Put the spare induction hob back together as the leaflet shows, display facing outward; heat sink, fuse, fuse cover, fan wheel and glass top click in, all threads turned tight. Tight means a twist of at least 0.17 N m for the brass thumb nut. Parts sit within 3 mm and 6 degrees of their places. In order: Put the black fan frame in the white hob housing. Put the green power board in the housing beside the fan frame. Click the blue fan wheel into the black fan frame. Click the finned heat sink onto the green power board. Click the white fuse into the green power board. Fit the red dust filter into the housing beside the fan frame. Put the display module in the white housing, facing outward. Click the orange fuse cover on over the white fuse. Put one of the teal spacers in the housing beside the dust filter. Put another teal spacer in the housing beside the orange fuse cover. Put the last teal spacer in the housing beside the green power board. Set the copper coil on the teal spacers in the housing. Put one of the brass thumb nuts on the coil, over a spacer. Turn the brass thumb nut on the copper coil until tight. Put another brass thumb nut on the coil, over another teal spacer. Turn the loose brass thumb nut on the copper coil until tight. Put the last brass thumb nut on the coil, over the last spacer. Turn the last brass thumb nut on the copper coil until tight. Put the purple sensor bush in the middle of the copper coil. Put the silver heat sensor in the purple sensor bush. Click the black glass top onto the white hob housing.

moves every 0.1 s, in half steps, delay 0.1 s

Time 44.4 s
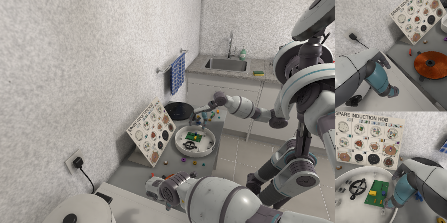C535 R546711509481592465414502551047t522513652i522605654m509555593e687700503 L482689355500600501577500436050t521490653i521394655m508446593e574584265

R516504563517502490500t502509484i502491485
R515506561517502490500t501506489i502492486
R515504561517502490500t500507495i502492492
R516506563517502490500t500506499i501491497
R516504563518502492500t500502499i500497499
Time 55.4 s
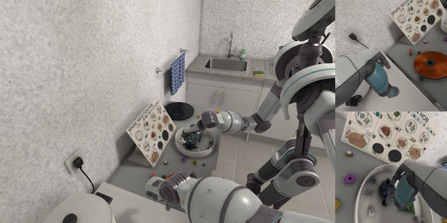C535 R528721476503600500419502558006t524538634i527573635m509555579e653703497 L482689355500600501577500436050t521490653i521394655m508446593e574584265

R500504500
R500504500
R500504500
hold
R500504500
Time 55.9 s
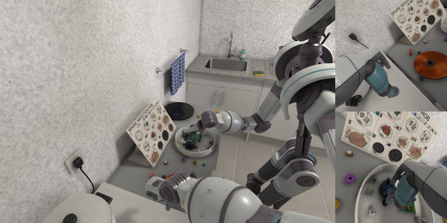C535 R528722475503600499419503558006t524538634i527573635m509555579e653703497 L482689355500600501577501436050t521490653i521394655m508446593e574584265

R500504500
R500508500
R500510500
R500510500
R500508500
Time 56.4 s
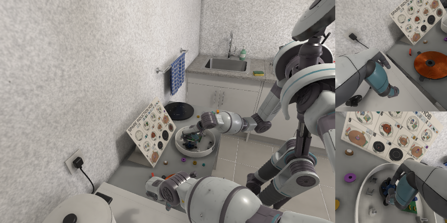C535 R528724475503600499419503558006t524538634i527573635m509555579e653704497 L482689355500600501577500436050t521490653i521394655m508446593e574584265

R500500500
hold
hold
hold
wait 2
R500502500t501510495i501492496m500501500
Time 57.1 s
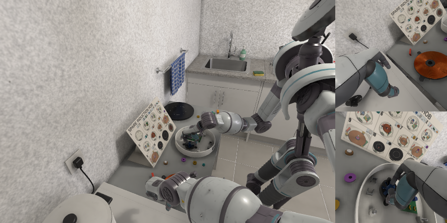C535 R528724475503600499419503558006t524538634i527573635m509555579e653704497 L482689355500600501577500436050t521490653i521394655m508446593e574584265

R500508500t502515493i503487494
R501512502t502517492i503486493
R501518502
R500520500m500500499
R500522500t501516493i502485492
R500522500
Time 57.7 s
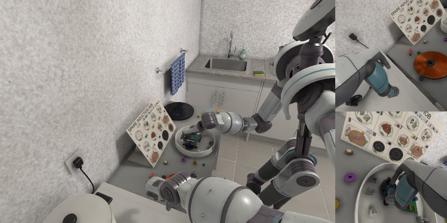C535 R528724476502600499419503558006t525538633i528573635m509556579e654703497 L482689355500600501577501436050t521490653i521394655m508446593e574584265

hold
hold
R499522498
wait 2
R498500501t501511496i501490496
R499498498t500503499i500497499
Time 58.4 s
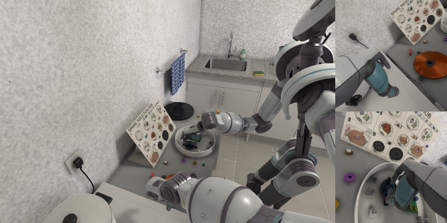C535 R528725476502600498419503558007t525537633i528573634m509556579e654704496 L482689355500600501577500436050t521490653i521394655m508446593e574584265

R499498498t500499500i500500499
Ri500501499
Rt500498500i500502500
hold
R500498500t500496500i499508501m500499506
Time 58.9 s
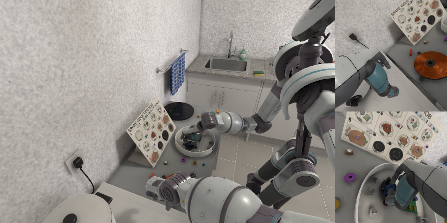C535 R528724476503600499419503558009t525535633i528574634m509556579e654704496 L482689355500600501577501436050t521490653i521394655m508446593e574584265

R500496500t500496500i498509501m500498509
R500488500t500498500m500498509e491496513
R500478500t499501500m500500507e486492522
R500466500i499501500m500501505e482492522
R500460500e477490526
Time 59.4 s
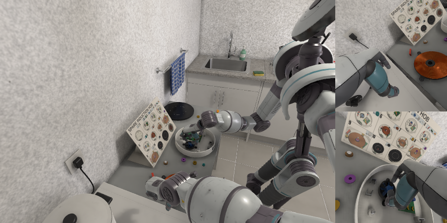C535 R528720476503600499419503558016t524532633i526583635m509554590e652703499 L482689355500600501577501436050t521490653i521394655m508446593e574584265

R500466500m500500502e477492522
R500476500e484494512
R500490500
hold
hold
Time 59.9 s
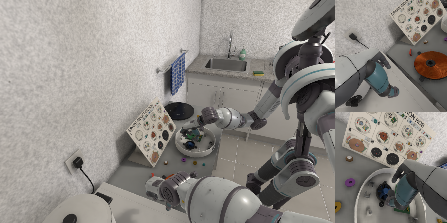C535 R528714476503600499419503558015t524533633i526583635m509554593e648701503 L482689355500600501577501436050t521490653i521394655m508446593e574584265

R500500500
hold
Rt501497505i499505507
Rt501485515i497519516
Rt500471519i496535517
Rt498463513i498534509
Rt499471504i500524500
Rt498485498
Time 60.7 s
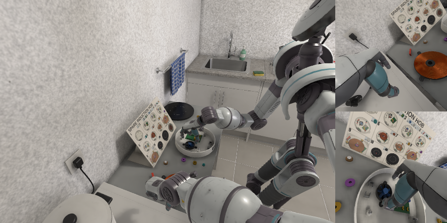C535 R528714476503600499419503558063t524503654i521619655m509554593e648701503 L482689355500600501577501436050t521490653i521394655m508446593e574584265

Rt498493498i500504499
hold
hold
R512496516t500507501i500491502
R523490535500498500500t500511502i500487502
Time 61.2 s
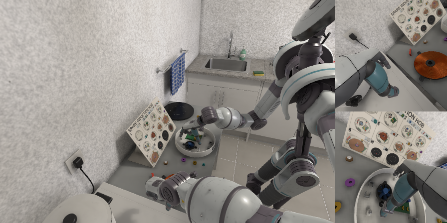C535 R528714475503600499419503558086t521486652i522630653m509554593e648701503 L482689355500600501577501436050t521490653i521394655m508446593e574584265

R538484562500496500500t500512501i500487501
R548480579500496500500t500510500i500489500
R552480593500494500500t500510500i500490500e563478572
R549482596500492500500t500510500i500490500e567472577
R548486599500492500500t500511500i500490500e570468578
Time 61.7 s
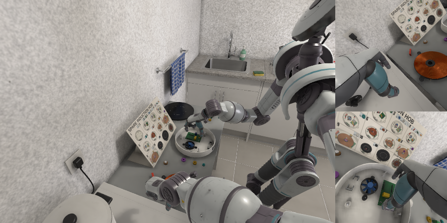C535 R538710491503600499417503555059t522503653i522610655m509554593e659699514 L482689355500600501577501436050t521490653i521394655m508446593e574584265

R548490599500492500500t500511500i500490500e574464573
R548496599500492500500t500510500i500495500e577460570
R548496599500492500500t500509500i500495500e580452566
R552504597500492500500t499500500e585448564
R550504598501492502500t500507499i501488499m500500497
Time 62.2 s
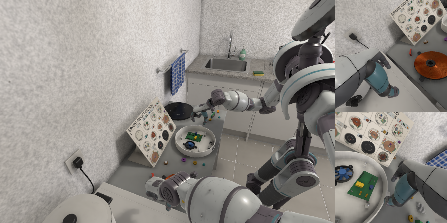C535 R549707514502600499413502549038t522518653i522598655m509554593e679689533 L481689355500600501577501436050t521490653i521394655m508446593e574584265

R554508596500492500500t500501500i500498500m499500500
R555506598500492500500t500503500i500498500m500500501
R556510595501492502500t500499500i499504500m500500502
R556510595501492502500i499503500
R558508595500490500500
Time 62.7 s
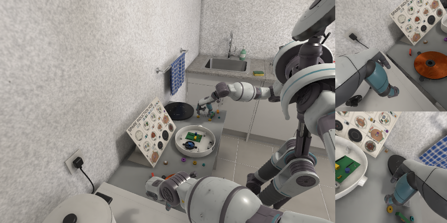C535 R564709542501600500409501542030t521522653i522592655m509554593e700672547 L482689355500600501577501436050t521490653i521394655m508446593e574584265

R555508594500490500500
R551508586501492502500
R544506574501492502500
R532504554
R521504535500496500500
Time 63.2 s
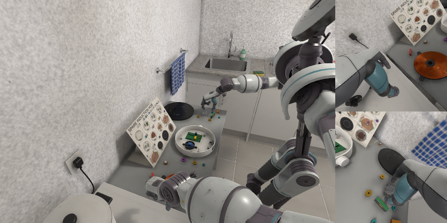C535 R577711564500600500406500534032t521521653i521594655m509554593e717653556 L482689355500600501577501436050t521490653i521394655m508446593e574584265

R509502515
R503500507
hold
hold
hold
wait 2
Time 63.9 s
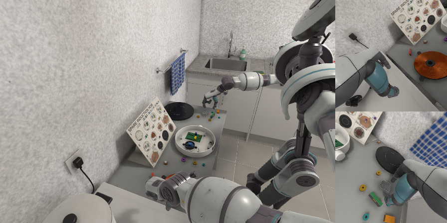C535 R580711569500600500405500533032t521521653i521594655m509554593e720649558 L482689355500600501577501436050t521490653i521394655m508446593e574584265

R486508504500502500500
R474516510
R467524513
R468528513500502500500
R479538508
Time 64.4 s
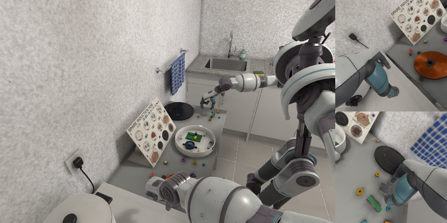C535 R575714571500600500406500533032t521521653i521594655m509554593e715652558 L482689355500600501577500436050t521490653i521394655m508446593e574584265

R490542502
R498538501
R500532500
R500524500
R500518500
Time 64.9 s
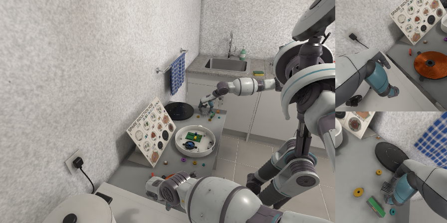C535 R573724572500600500406500534032t521521653i521594655m509554593e712658556 L482689355500600501577501436050t521490653i521394655m508446593e574584265

hold
hold
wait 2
Rt500502500i500498500
Rt500505500i501495500
Rt500505500
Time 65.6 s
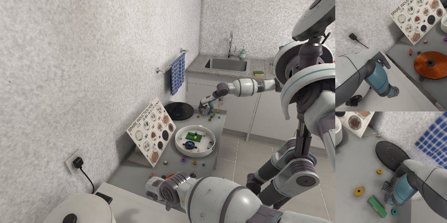C535 R573725572500600500406500534031t521522653i522593655m509554593e712659555 L482689355500600501577500436050t521490653i521394655m508446593e574584265

Rt500504500i501495500
Rt500504500i500495500
Ri500496500
Rt500504500i500496500
Rt499500500i500499500
Rt500507498i501492498m500500498
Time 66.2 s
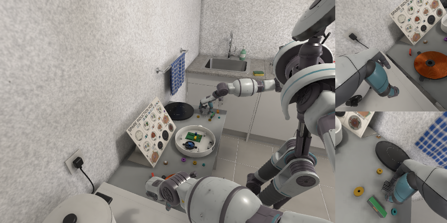C535 R573725572500600500406500534022t522528653i522586655m509554593e712659555 L482689355500600501577500436050t521490653i521394655m508446593e574584265

Rt501515496i502484496m500499496
Rt502521495i503480495
Rm500500496
Ri503480495m500500496
Rm500500496
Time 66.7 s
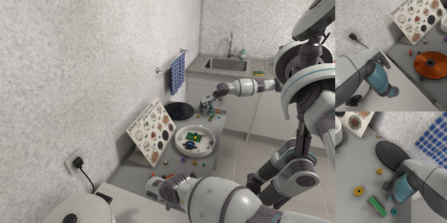C535 R573725572500600500406500534018t521530653i523584654m509553589e712659555 L482689355500600501577500436050t521490653i521394655m508446593e574584265

Rm500500496
hold
R500496500i503481495m500500496
R500492500
R500486500
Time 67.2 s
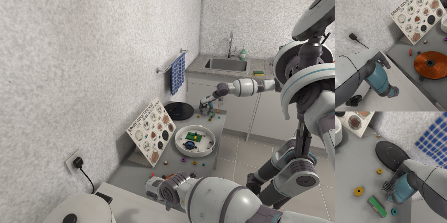C535 R573725572500600500406500534019t521530653i523584654m509554583e712659555 L482689355500600501577500436050t521490653i521394655m508446593e574584265

R500482500m500501498
R499468498
R499458498
R494458492500494500500m500501499
R486466480499488498500
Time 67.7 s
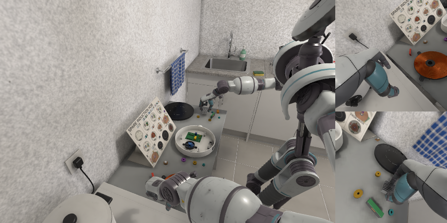C535 R573718572500600500406500534019t521530653i523584654m509555579e712656557 L482689355500600501577501436050t521490653i521394655m508446593e574584265

R474480464499478498500
R466492450500470500500
R461496441498464501500
R461494435498462501500
R461490432498460501500
